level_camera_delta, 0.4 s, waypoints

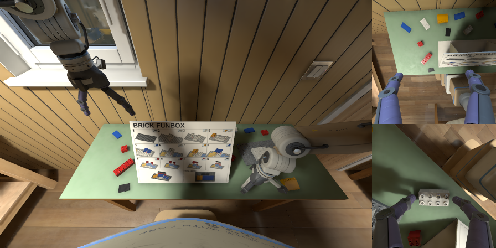R 287 597 174, 1 100 0, -78 1 -63, 77, tips 0 -47 146, 0 47 146. L -254 278 302, 0 100 0, 100 0 0, 126, tips 0 75 146, 0 -74 147. Base. Head 0 48. Camera 622, 0 74 67, 100 0 0

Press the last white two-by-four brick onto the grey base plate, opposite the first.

R500500500500500500478t500510500i500488500 L500500500500500500500 B500500500 E500501
